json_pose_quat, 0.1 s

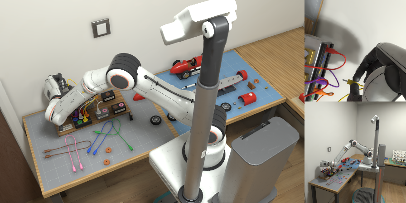R 731 296 173, 49 -80 -35, 86 50 7, 0, tips 24 52 154, 26 78 157, 9 62 97, -14 59 87, -31 56 79. Base. Camera -463 567 1269, 58 -36 -73, -54 -84 -1
{"arm": {"position": [0.731, 0.296, 0.173], "rotation": [0.508, 0.426, 0.702, -0.260], "gripper": 0.000, "thumb": [0.024, 0.052, 0.154], "index": [0.026, 0.078, 0.157], "middle": [0.009, 0.062, 0.097], "ring": [-0.014, 0.059, 0.087], "little": [-0.031, 0.056, 0.079]}, "base": [0.000, 0.000, 0.000]}

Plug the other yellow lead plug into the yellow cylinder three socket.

{"arm": {"position": [0.733, 0.300, 0.173], "rotation": [0.494, 0.439, 0.701, -0.269], "thumb": [0.025, 0.056, 0.153], "index": [0.027, 0.073, 0.155], "middle": [0.009, 0.063, 0.097], "ring": [-0.014, 0.059, 0.086], "little": [-0.030, 0.056, 0.079]}}
